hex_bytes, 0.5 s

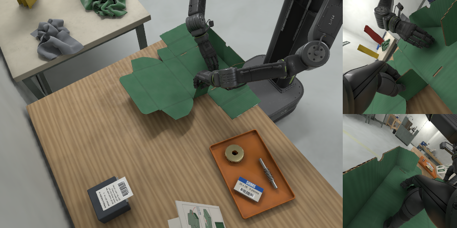R 124 1079 895, 7 100 0, 49 -3 -87, 81, tips 13 -10 102, 17 89 104, 6 91 105, -11 90 102, -24 88 86. L 70 1018 708, -28 96 -6, 51 10 -85, 0, tips 12 -34 104, 18 -44 105, 4 -44 105, -11 -45 102, -23 -41 92. Base. Camera 1872, -5 87 49, 100 6 0

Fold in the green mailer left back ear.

8048047FE8008008001848008008008008008007F27E67FF800800800800800800A1C8047B18075A384DFFF800800800800800800800800800800800800800800800800800800
